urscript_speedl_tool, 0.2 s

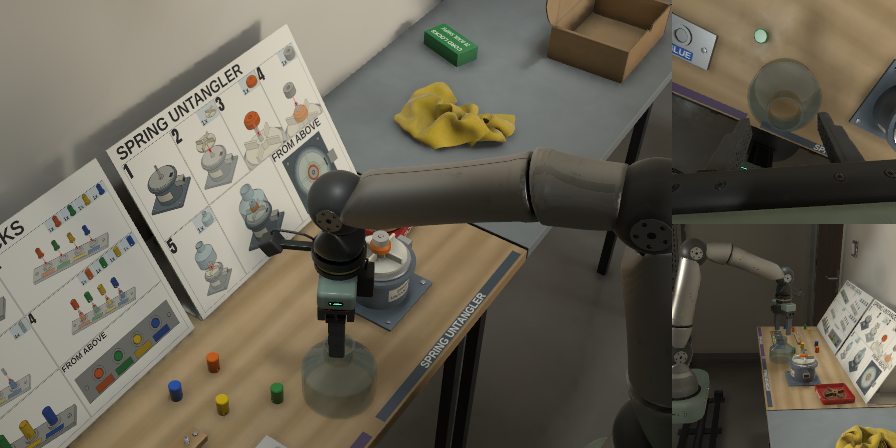R 4 991 872, 0 100 0, 7 0 100, 66. Camera 1125, 0 68 74, 100 0 0

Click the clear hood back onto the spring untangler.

speedl(in_tool([-0.005, -0.001, 0.075, 0.00, 0.00, 0.00]), a=5)
rq_move(101)
